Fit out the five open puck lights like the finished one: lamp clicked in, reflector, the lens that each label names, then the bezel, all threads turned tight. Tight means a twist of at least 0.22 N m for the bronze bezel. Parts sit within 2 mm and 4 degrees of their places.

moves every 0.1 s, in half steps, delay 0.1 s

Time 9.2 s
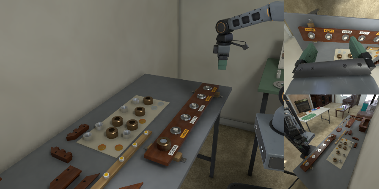C526 R601601532499600500472499404094e649531466

hold
R500496500
R500486500e500486500
R500470500e500468500
R500458500e500458500
R500450500e501458498
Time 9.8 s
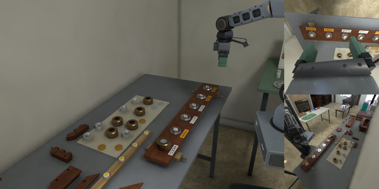C526 R601597532499600500472499404094e649528466

R500450500e501458498
R500454500e500458500
R500458500e500458500
R500460500e500458500
R500460500e500458500
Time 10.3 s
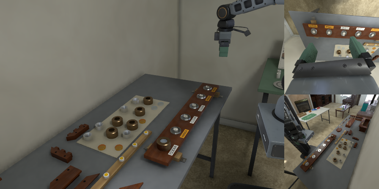C526 R601584532499600500472499404094e649516466

R500458500e500458500
R500460500e500458500
R500460500e500458500
R500462500e499458502
R500470500e498458503
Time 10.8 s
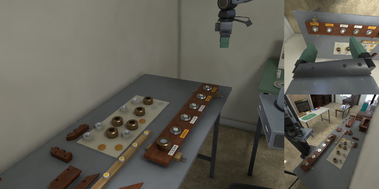C526 R601572532499600500472499404094e649505466

R500486500e498474503
hold
hold
hold
hold
hold
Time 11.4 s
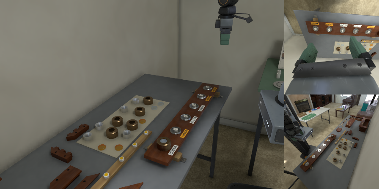C526 R601570532499600500472499404094e649499466

B502500506
R500498500 B506500520
B512500539
R496500499 B517501555
B519501561
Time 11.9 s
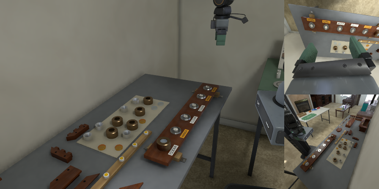C526 R592570528499600499479499402094e646499466

B518501558
B515501547
B510500531
B505500513
R503498502 B508500509
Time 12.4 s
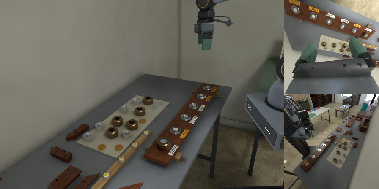C526 R572570514500600500496499400094e635499463

B520501521
R496502499 B535501538
R492502497 B547502551
R497500498 B555503559
B560504566
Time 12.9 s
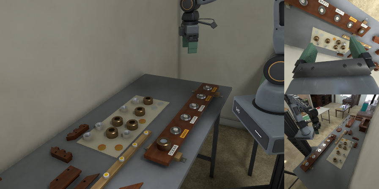C526 R549570503499600499508499400094e621499460

B561504565
R498500499 B559504562
B553503555
B544502545
B532501532
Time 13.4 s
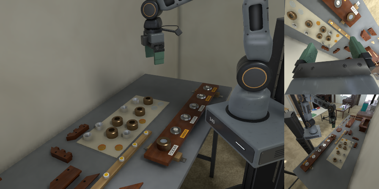C526 R509570473500600499531499405094e589499449

B518501518
hold
R505498504
hold
hold
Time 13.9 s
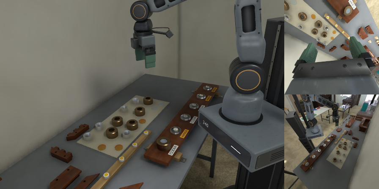C526 R503569467500600499536499407094e581499444

hold
hold
R483498479500502500500 B500500500
R463498457501506498460
R441508435501516498460
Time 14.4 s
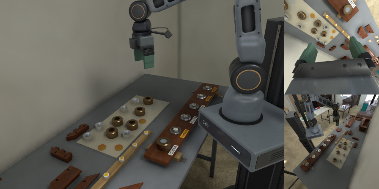C526 R500569464500600499535499406094e580499444

R431522422502526501460
R429548418502532501500
R434572422499534502460
R443594434499536502460
R454608448499538502462
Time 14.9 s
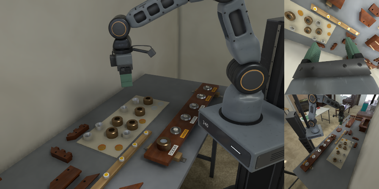C526 R483581444501600500509500400069e564503442

R466618459499538502500
R474622468499536502500
R480626477499536502500
R483628482499536502500
R490630487499538502500
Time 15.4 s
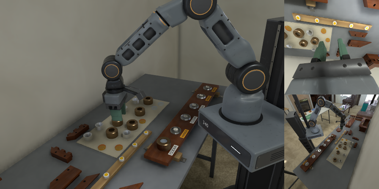C526 R475613435501600500475500403035e545514439

R494630491500536503500
R496620495502530501500
R497604498500522500500
R500580500499512502500
R502554501499506502500
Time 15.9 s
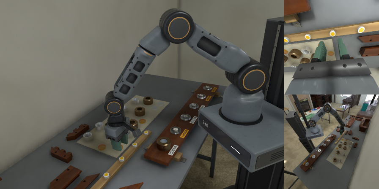C526 R473645432501600500450501414035e529530436

R503526500
R500508500
R500500500
hold
R500502500
R498516499
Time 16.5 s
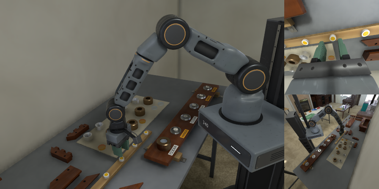C526 R473650433500600500448500414035e525534436

R497530498
R498536496
R498532496
R500524500
R500516500500500500472
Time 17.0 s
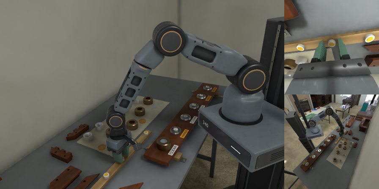C526 R472658432500600500448500414035e522540436

R500508500
R500504500
hold
hold
hold
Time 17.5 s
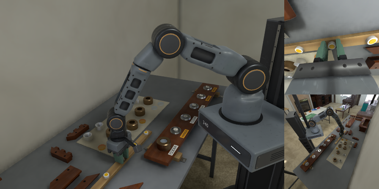C526 R472659432500600500448500414022e522541436

hold
hold
hold
R500476500
R505450504
R521430519
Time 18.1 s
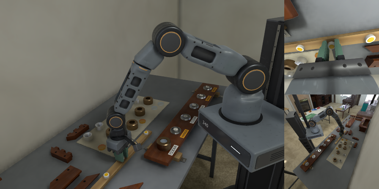C526 R472656432500600500448500414019e522540436

R542428534
R564442554
R583464569
R591484575
R593494576
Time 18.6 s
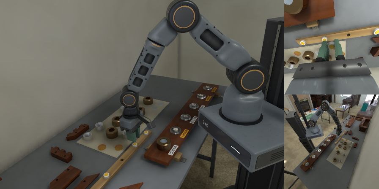C526 R488642445500600500448500414019e534523442

R595500577500498500500
R595500577
R595500577
R595500577
R595500577
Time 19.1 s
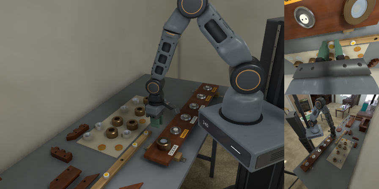C526 R513641466499600499449499414019e545515454

R592500578501500498500
R592502578
R593502576
R585502570
R572504560
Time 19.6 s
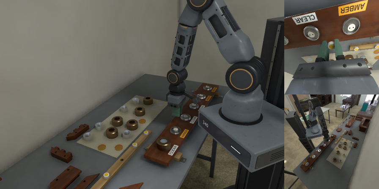C526 R538642486499600499449499414019e557512468

R552508544
R534512528
R516510515
hold
hold
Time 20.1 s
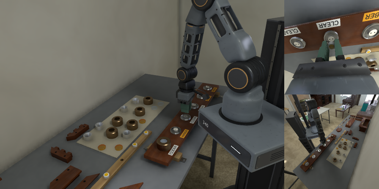C526 R549644495500600500449500414019e563513476

hold
R499510502
R500520503
R500522503
R500520500
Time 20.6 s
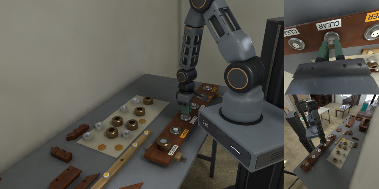C526 R549646495500600500449500414019e562514478

R501516498
R500514500
R500510500
R500508500
hold
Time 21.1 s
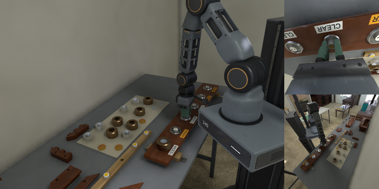C526 R549650495500600500449500414019e560518482

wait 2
R500504500
R500508500
R500512500
R500514500
R500514500
R500516500
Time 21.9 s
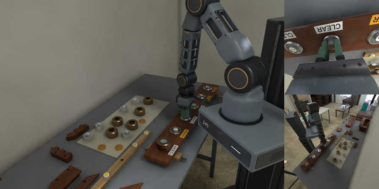C526 R549651495500600500449500414019e559518482

hold
hold
R500510500
R500504500
R500500500
R500496500
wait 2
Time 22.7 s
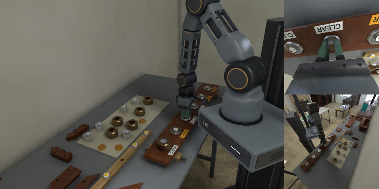C526 R549651495500600500449500414019e559518482

R500496500500500500517
hold
hold
hold
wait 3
R500496500
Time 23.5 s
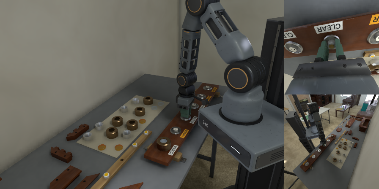C526 R549650495500600500449500414027e559518482

hold
hold
R498496499
R495478494
R484462485
R459464461500502500500
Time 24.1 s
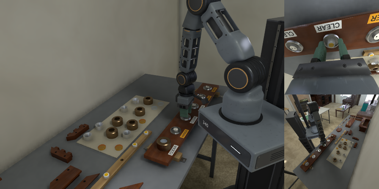C526 R548648495500600500449500414036e560516480

R434478437500506500500
R417492421498508499500
R411498415497510500500
R411500412499512502500
R412500411499512502500
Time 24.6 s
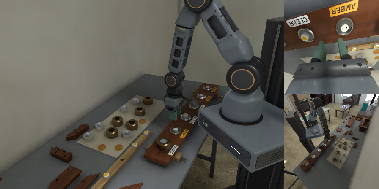C526 R531642478500600500444500417036e553512465

R414502409500512500500
R414502409500514500500
R414502409499514502500
R414502409499512502500
R414502409499512502500
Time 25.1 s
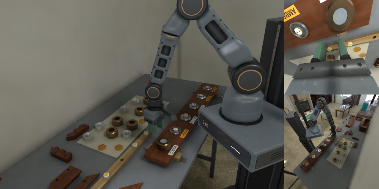C526 R507642454500600500435500424036e542516448

R411502409499512502500
R411502409499512502500
R414502409497512500500
R414502409498512499500
R414502409500512500500
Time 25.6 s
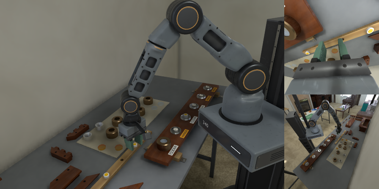C526 R484642429500600500427500432036e533524435

R414502409499512502500
R412502411499512502500
R412504411499512502500
R414508412499512502500
R423516419499510502500
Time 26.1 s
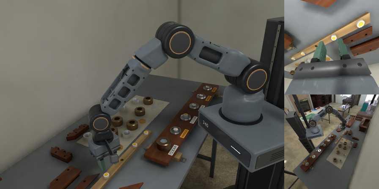C526 R461642405500600500420500440036e525540422

R435524433
R456532456500502500500
R475534476
R489522492
R497508498
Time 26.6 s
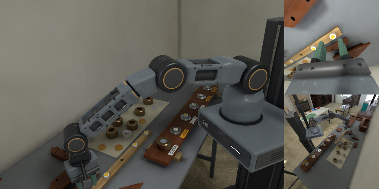C526 R447648389501600500417501444036e519563415

hold
hold
R499516502
R499532502
R500538503
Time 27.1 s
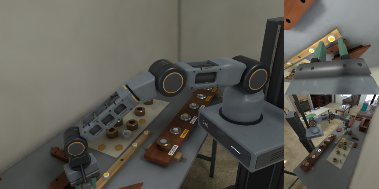C526 R447652389500600500417500444036e518565415

R502534501
R500526500
R500518500499500502472
R500510500
hold
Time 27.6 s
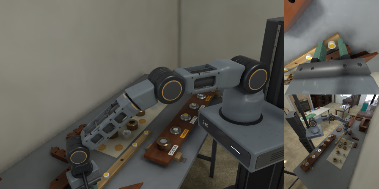C526 R447659389500600499417499444036e518571415

hold
R500500500
hold
hold
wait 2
R502476501
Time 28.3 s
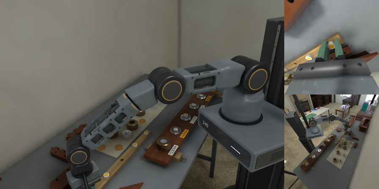C526 R446659389500600499417499444020e518571415

R505448506
R523428523
R546428542
R567446561
R583468576
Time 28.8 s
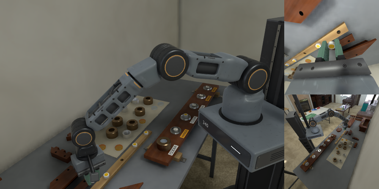C526 R453644395499600499417498444020e520553417

R593486583
R594496584
R594500584
R591500585
R591500585
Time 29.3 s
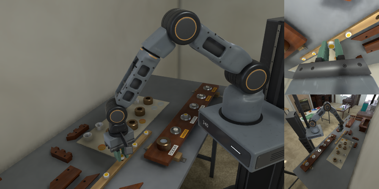C526 R478642418499600499417499444020e530529428

R593500586
R593500586
R591500585
R593500583
R593502583
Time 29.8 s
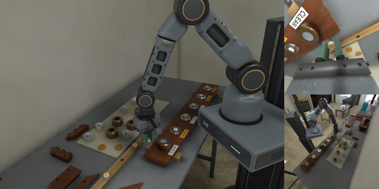C526 R502642441499600499417499444020e540518440

R591502585
R590500584
R582502577
R572504567501498498500
R552510550
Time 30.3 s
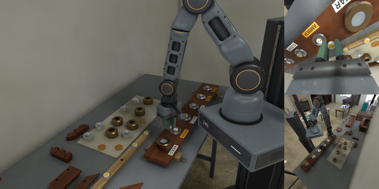C526 R526642462499600499417499444020e549512454

R533512533
R515510517
R505504506
hold
hold
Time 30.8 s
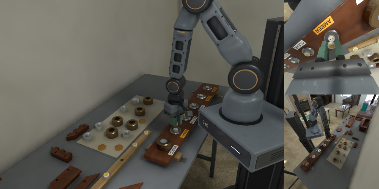C526 R532644468500600500417499444020e551512460

R500510500
R500520500
R500522500500502500500
R500518500
R500514500
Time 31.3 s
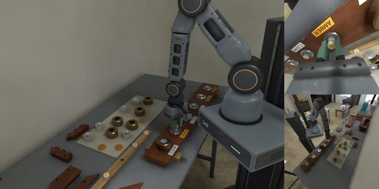C526 R532648468500600500417500444020e548515461

R498512499
R498510499
R500508500
hold
hold
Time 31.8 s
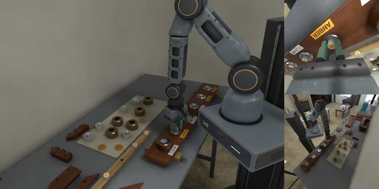C526 R532650468500600500417500445020e545517463

R500506500
R500510500
R500512500
R500516500
R500518500
R500520500
hold
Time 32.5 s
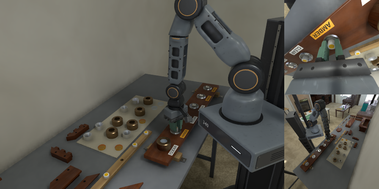C526 R532651468499600500417499445020e545518463

hold
R500512500
R500506500
R500500500
R500498500
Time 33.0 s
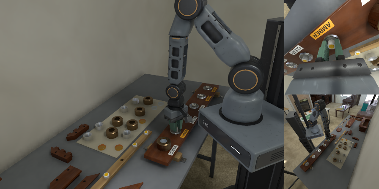C526 R532651468499600500417499445020e545518463

R500496500
hold
hold
R500496500500500500516
hold
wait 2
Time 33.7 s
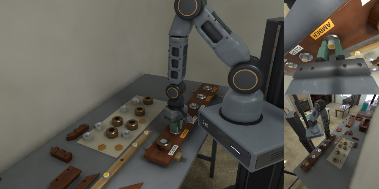C526 R532651468499600500417499444020e545518463

hold
hold
R495490496
R489470492
R469464474500496500500
